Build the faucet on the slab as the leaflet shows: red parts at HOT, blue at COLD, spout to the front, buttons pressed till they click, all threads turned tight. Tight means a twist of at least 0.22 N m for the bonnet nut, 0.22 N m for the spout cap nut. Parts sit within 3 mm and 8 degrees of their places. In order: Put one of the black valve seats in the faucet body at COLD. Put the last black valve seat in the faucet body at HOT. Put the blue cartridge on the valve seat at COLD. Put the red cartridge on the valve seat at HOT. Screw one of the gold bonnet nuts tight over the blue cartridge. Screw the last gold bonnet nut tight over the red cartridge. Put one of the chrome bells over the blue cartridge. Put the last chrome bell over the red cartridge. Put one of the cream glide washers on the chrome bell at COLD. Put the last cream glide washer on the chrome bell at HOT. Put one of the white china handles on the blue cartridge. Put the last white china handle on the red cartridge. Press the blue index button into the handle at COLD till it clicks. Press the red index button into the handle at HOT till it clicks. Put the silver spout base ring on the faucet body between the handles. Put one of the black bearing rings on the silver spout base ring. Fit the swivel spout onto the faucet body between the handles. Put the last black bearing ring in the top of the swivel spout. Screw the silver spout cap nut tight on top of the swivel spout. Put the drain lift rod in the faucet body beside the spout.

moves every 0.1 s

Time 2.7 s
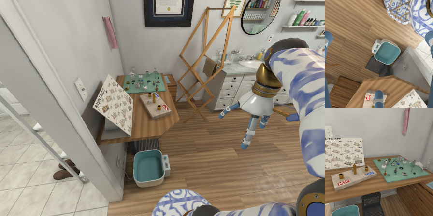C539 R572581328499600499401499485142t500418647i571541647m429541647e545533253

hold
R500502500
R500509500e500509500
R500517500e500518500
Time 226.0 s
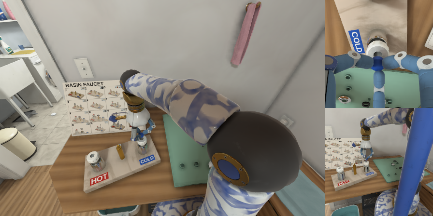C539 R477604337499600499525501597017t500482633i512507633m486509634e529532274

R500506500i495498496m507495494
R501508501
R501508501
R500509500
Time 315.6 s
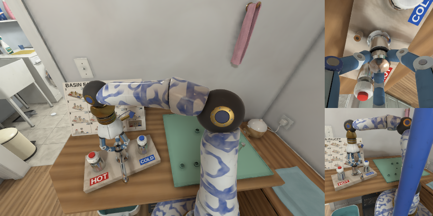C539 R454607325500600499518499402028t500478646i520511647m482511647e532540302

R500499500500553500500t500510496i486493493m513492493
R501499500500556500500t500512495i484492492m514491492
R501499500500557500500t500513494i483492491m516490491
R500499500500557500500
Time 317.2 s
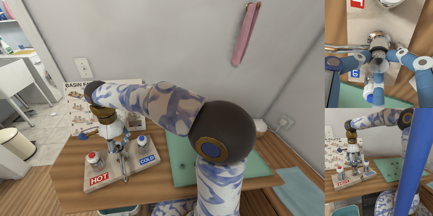C539 R454607325499600498505502600027t500478646i519510646m482510646e523534283

R500498500500557500500
R500498500500556500500
R500498500500557500500
R500498500500557500500
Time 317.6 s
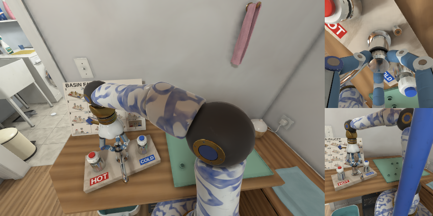C539 R454608325500600498578501562027t500478646i519511646m482510647e522534282

R500498500500555500500
R500498500500545500500
R501498500500533500500
R501498500500518500500
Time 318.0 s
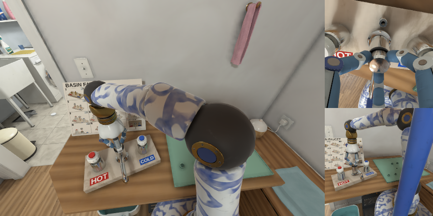C539 R454608325499600498600501499027t500479646i519511646m482510647e522534281

hold
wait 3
R501497500
R501496500
hold
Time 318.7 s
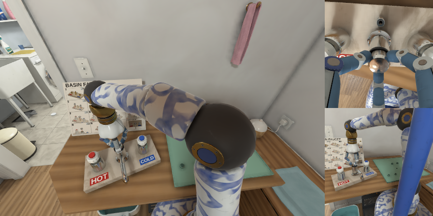C539 R454608325500600498600500495027t500478647i519511646m482510647e522534281

hold
Rt500507497i492496496m509495496
Rt500501500i499500500m501500500
Rt500499500i501500500m499500500
Rt500499500i501501500m499501500
Rt500498499i502501499m499501499
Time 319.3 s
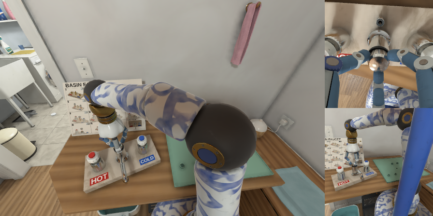C539 R454607325499600498600500495032t500476647i521512647m479511647e522534281

Rt500498499i502502499m498501499
Rt500495499i504503500m495503499
Rt500496500m496503500
Rt500498500
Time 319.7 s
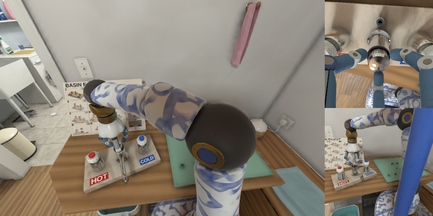C539 R454607325500600498600500495041t500471646i524514646m475514647e522534281

Ri501500500
R500500500500492500500
R500500500501477500500
R500500500501462500500
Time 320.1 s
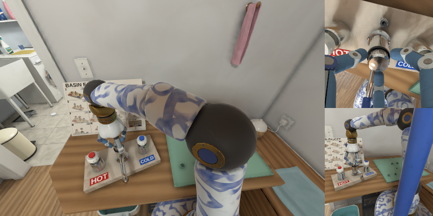C539 R454607325500600499599501510042t500471646i525514646m475515647e522534281

R500500500500451500500
R500500501500447500500e503501506
R501499500500446500500
R501499500500445500500
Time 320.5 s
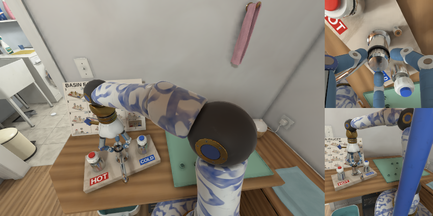C539 R454607325499600499557502582042t500471646i525514646m475515647e523534282

R500500500500445500500
R500500500500445500500
R500500500500446500500
R500500500500446500500
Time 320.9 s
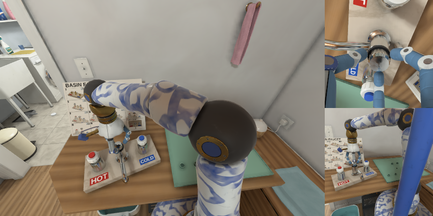C539 R454607325499600498478502598042t500471646i525514646m475515647e523534283

R500500500500445500500
R500500500501445500500
R500500500501445500500e504501507
R500500500500445500500
